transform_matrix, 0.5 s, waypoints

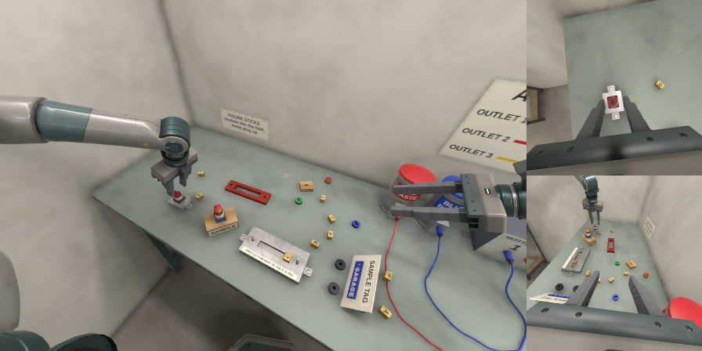R 497 -281 1041, 31 80 -52, 93 -37 0, 69. L 550 370 928, 14 34 -93, 92 -38 0, 43. Base. Head 8 44. Camera 135 12 1436, 71 10 -70, 14 -99 0
right matrix: 0.194 0.930 0.313 0.497 0.479 -0.368 0.797 -0.281 0.856 -0.005 -0.517 1.041; gripper: 0.069
left matrix: 0.358 0.923 0.142 0.550 0.857 -0.385 0.342 0.370 0.370 -0.001 -0.929 0.928; gripper: 0.043
base: 0.000 0.000 0.000
head: 0.141 0.769

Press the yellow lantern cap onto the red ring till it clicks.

right matrix: 0.120 0.920 0.372 0.536 0.281 -0.391 0.876 -0.313 0.952 0.000 -0.306 1.033
left matrix: 0.589 0.774 0.233 0.596 0.721 -0.633 0.283 0.240 0.366 0.001 -0.930 0.950
head: 0.143 0.768
